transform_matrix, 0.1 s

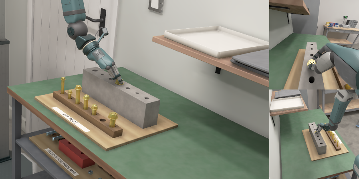R 687 177 122, 28 52 -81, 92 -40 7, 6, tips 16 33 123, 16 64 125, 7 45 63. Base. Camera 1711 -801 657, -64 67 -37, 69 72 11
matrix: 0.286 0.915 0.283 0.687 0.756 -0.397 0.520 0.177 0.588 0.066 -0.806 0.122; gripper: 0.006; thumb: 0.016 0.033 0.123; index: 0.016 0.064 0.125; middle: 0.007 0.045 0.063
base: 0.000 0.000 0.000

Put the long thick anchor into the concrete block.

matrix: 0.299 0.916 0.268 0.687 0.759 -0.399 0.514 0.178 0.578 0.049 -0.815 0.121; gripper: 0.000; thumb: 0.016 0.037 0.122; index: 0.017 0.060 0.124; middle: 0.007 0.045 0.062
